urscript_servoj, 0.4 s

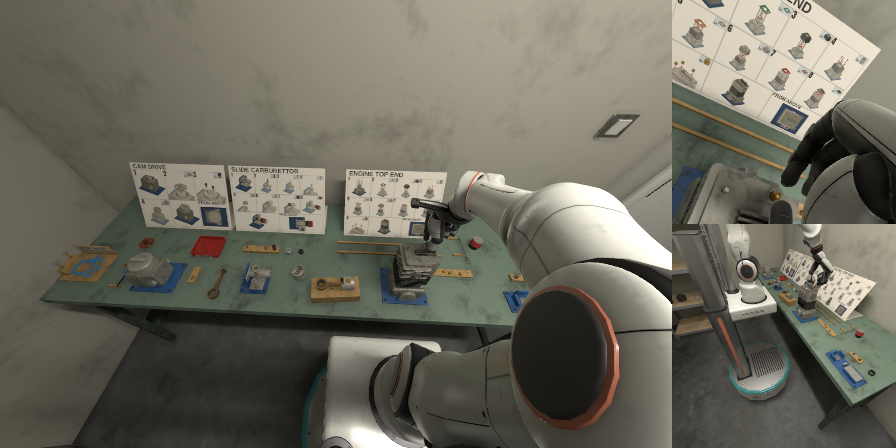R joints 20 -11 134 -6 40 -21, 451 -110 1044, -23 4 -97, 95 -21 -23, 6, tips 24 47 154, 25 87 156, 9 61 105, -14 57 91, -31 56 82. Torso joints 571. Base. Head 3 49. Camera 18 160 1634, 65 3 -76, 5 -100 0
servoj([0.3433, -0.1952, 2.3301, -0.1006, 0.6924, -0.3604])
rq_move(244)
set_thumb([0.024, 0.047, 0.154])
set_index([0.025, 0.087, 0.156])
set_middle([0.009, 0.061, 0.105])
set_ring([-0.014, 0.057, 0.091])
set_little([-0.031, 0.056, 0.082])
set_torso([0.571])
set_base([0.000, 0.000, 0.0000])
set_head([0.0530, 0.8625])

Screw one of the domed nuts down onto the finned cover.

servoj([0.4241, -0.1313, 2.2701, 0.1857, 0.8159, -1.1360])
set_thumb([0.024, 0.047, 0.155])
set_index([0.025, 0.087, 0.155])
set_middle([0.008, 0.061, 0.105])
set_ring([-0.014, 0.057, 0.094])
set_little([-0.030, 0.056, 0.084])
